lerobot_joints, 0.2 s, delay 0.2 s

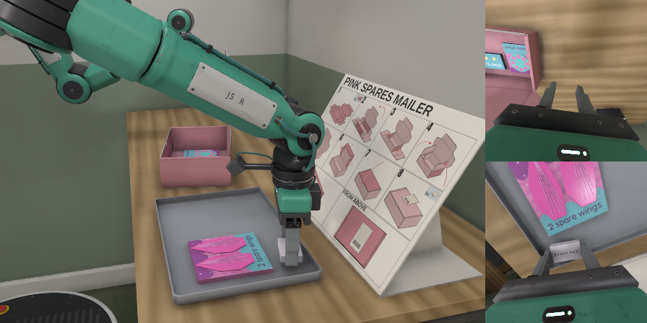R joints 65 52 -96 62 88 -60 26, 624 -514 34, 0 0 -100, 25 97 0, 55. L joints 21 6 -13 103 12 -111 1, 586 192 155, 17 -4 -98, 26 96 0, 41. Torso joints 786. Base. Camera 387 -1108 436, 24 90 -36, 97 -26 0
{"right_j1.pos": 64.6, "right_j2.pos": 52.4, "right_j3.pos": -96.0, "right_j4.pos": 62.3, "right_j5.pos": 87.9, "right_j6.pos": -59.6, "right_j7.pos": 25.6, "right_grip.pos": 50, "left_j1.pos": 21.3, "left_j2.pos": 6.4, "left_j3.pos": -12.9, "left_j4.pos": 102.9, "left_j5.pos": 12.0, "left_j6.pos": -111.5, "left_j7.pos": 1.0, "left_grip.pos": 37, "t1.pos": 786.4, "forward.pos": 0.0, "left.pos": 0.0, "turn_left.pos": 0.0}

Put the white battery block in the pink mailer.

{"right_j1.pos": 67.1, "right_j2.pos": 53.7, "right_j3.pos": -97.7, "right_j4.pos": 64.5, "right_j5.pos": 88.7, "right_j6.pos": -60.6, "right_j7.pos": 26.3, "right_grip.pos": 45, "left_j1.pos": 21.3, "left_j2.pos": 6.5, "left_j3.pos": -12.9, "left_j4.pos": 102.9, "left_j5.pos": 11.9, "left_j6.pos": -111.4, "left_j7.pos": 1.0, "left_grip.pos": 37, "t1.pos": 787.0, "forward.pos": 0.0, "left.pos": 0.0, "turn_left.pos": 0.0}
